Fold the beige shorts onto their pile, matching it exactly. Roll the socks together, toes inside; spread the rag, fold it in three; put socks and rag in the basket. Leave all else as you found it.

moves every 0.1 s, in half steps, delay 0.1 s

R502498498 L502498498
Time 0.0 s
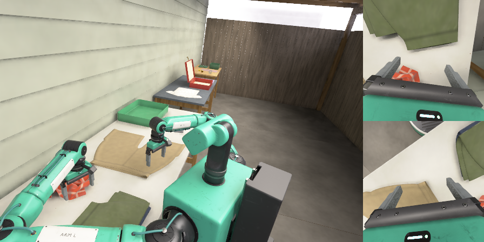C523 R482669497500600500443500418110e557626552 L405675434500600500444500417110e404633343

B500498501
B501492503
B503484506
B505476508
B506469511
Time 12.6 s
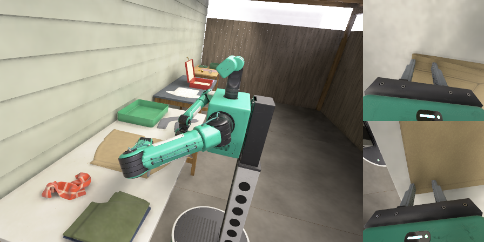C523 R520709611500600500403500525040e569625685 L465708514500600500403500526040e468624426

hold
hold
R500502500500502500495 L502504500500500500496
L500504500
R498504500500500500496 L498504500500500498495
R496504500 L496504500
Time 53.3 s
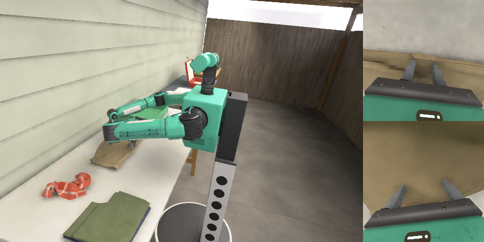C523 R392707601501600500475500403090e472628645 L430706584480598506475500403038e428628493

hold
hold
L502504498
hold
hold
hold
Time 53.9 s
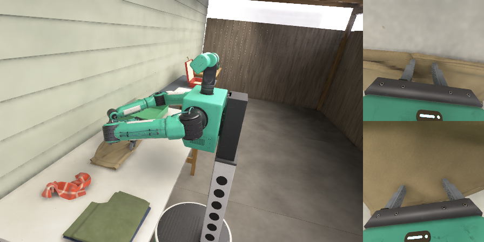C523 R392707601500600500475500403090e472628645 L430706584479598506475500403041e428628493

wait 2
R502500500
L504504498
R502502498
R498502498
R494502500
R490500503
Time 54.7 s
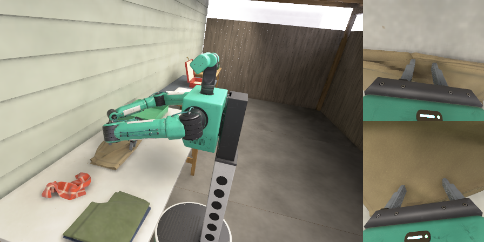C523 R392708601501600500475500403090e472629644 L430706584479598506475500403041e428628493

R488500503
R486500503
R486502503
R488502503
R488502503
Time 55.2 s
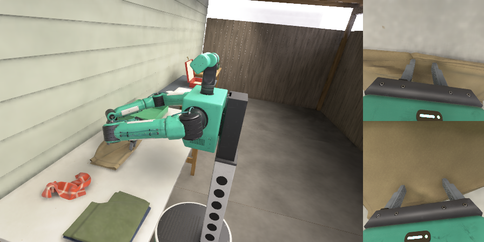C523 R388708602501600500475500403090e470629640 L430706584479598506475500403041e428628493

R488500503
R488500503
R486500503
R486500503
R486500503
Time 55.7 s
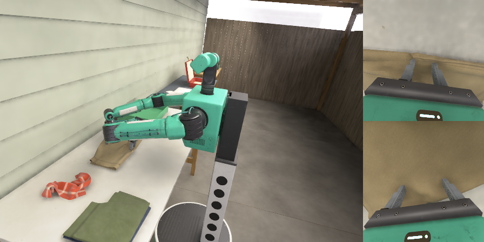C523 R385708603501600500475500403090e469629637 L430706584479598506475500403041e428628493

R486500503
R490500503
hold
hold
hold
R502488502 L504492498
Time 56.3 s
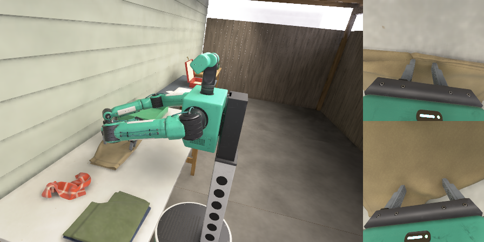C523 R382708604501600500475500403090e468629634 L430706584479598506475500403041e428628493

R500478502500500502493 L504482500498500498506
R498472498 L502478502497500492500
R496474494500500502487 L498478504497502486512
R487482489 L495484506495502482500
R481492486500502500494 L493492511494500480506
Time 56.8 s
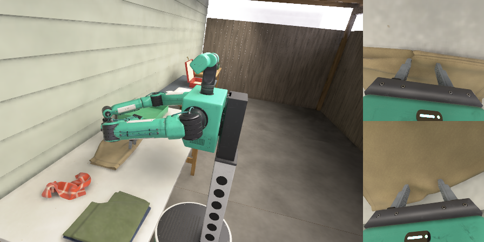C523 R380703603499600500475500403070e467626634 L429702585488599503474500403059e428626494

R481498484 L493500511494500478500
R487504489 L493506507494500480500
R493510493 L498512504
R500514498 L502514500
R504514498 L502516498
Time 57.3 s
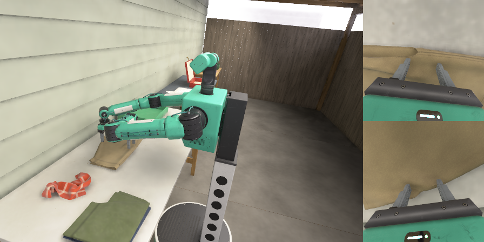C523 R377705601500600500474500403064e465627627 L428704587501600499474499403065e429629497

R504514500 L500514498e502504504
R502508500 L502508500
hold
hold
hold
hold
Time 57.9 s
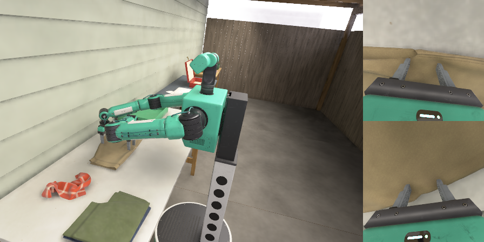C523 R377707601500600500474500403064e465629626 L428707587500600499474499403065e430629497

L500500498
R504502500 L500502498
R504506500 L502506500
R504508498 L502508500
R502508500 L502508500
R504508500 L502508498
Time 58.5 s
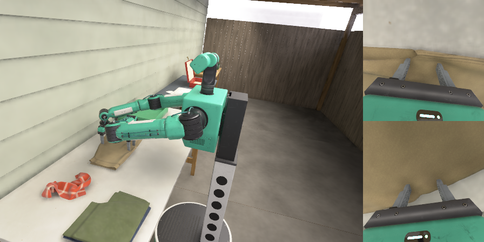C523 R377708601499600500474500403064e465629625 L428708587500600499474499403065e430630498

R504508500
L502508500
hold
hold
R504508500500500500493 L502508500500500498493
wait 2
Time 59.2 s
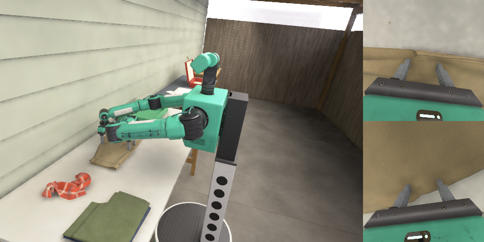C523 R377708601499600500474500403057e465629625 L428708587500600499474499403058e430630498

L502508498
R504508500500500500494 L502508498502500500493
hold
hold
hold
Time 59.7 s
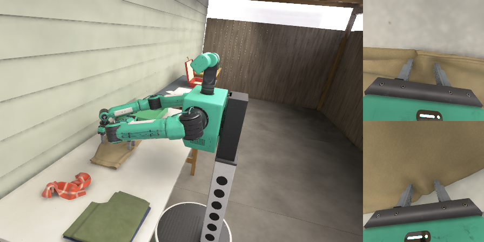C523 R377708601499600500474500403052e465629625 L428708587500600500474500404051e430630497

R504508500500498500493 L502508500500500500494
hold
hold
hold
R504510500500500500494 L502506498500498498494
hold
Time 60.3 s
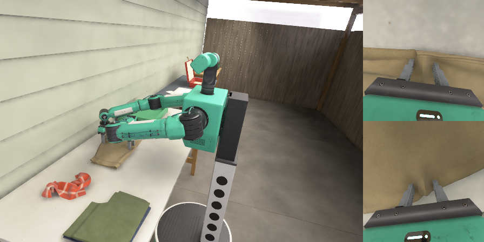C523 R377708601499600500475500403040e465629625 L428708587500600500474500404040e430630497

R504508500 L502508498
L502508498500500500500
R504508500500500500493 L502508498500500500493
hold
hold
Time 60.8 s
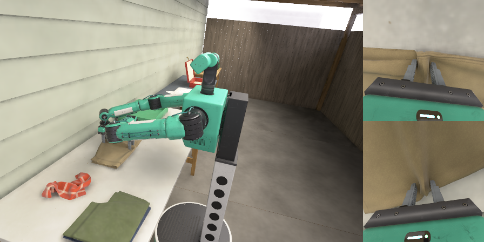C523 R377708601499600500475500403033e465629625 L428708587500600500474500403034e430630497

hold
R504510500500500498494 L502508500500500500494
hold
R504508498
hold
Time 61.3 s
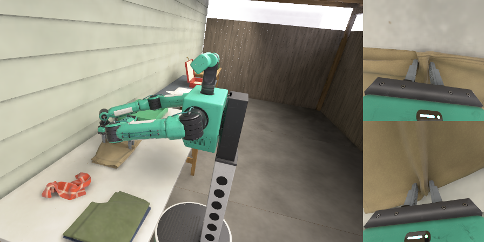C523 R377708601500600500475500403028e464629625 L428708587500600500474500403029e430630498

R504508500500500500493 L502510498500500498493
L502508498
R504510500
hold
R504508500500500500493 L502508498500500500492
hold
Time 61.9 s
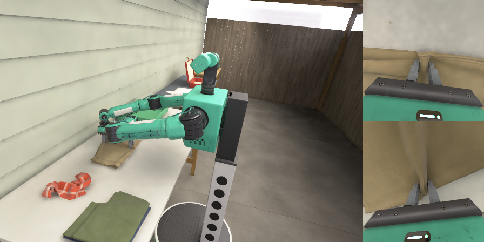C523 R377708601499600500475500403016e464629625 L428708587500600500474500404016e430630497

L504508498
hold
R504510498500500500492 L502510498498498500492
hold
R504508500 L504508498
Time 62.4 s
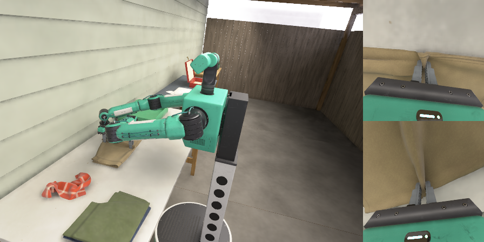C523 R377708601499600500475500403011e464629625 L428708587500600500474499403009e430630498

L504508498500500498500
R504508500500500500494
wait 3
R504510500
hold
R504508500
hold
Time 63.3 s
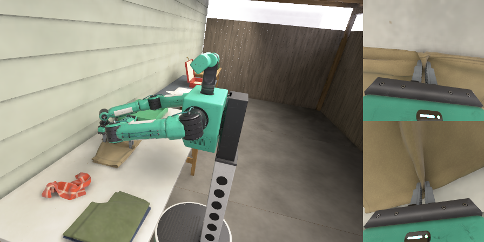C523 R377708601499600500475500403008e465629625 L428708587500600500474500403009e430630498

L504510498
hold
hold
L504508498
R504510500
hold
R504508500
hold
hold
hold
hold
hold
hold
R504510500
L502510498
R504508500
L504508498
hold
hold
R504510500
hold
R504508500
hold
hold
hold
hold
hold
hold
hold
R504510500
hold
R504508500
L502510498
hold
hold
R504510500 L504508498
hold
hold
R504508500
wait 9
R504506500 L502506498
hold
R504504500 L504504498
hold
hold
